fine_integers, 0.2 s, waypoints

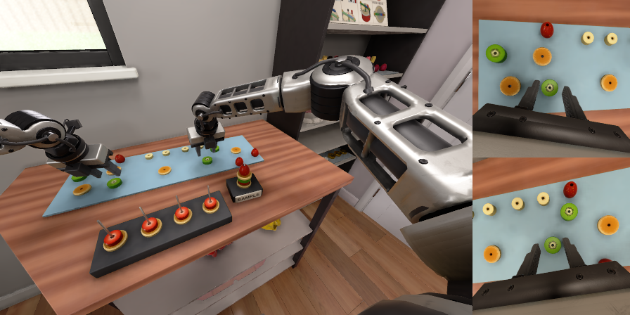R 617 -98 61, 41 2 -91, 7 -100 1, 45. L 604 214 61, 41 -9 -91, -21 -98 0, 45. Base. Camera 122 -31 388, 75 -28 -59, -35 -94 0
61687,-9787,6052,-30618,-1140,-6612,4513,60372,21391,6136,30051,-3174,6579,4518,0,0,0

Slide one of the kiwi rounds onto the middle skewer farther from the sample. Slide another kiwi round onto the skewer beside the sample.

61755,-9811,3777,-30555,-1245,-6748,4513,60438,21350,3844,30054,-3168,6585,4518,-38,2,-4
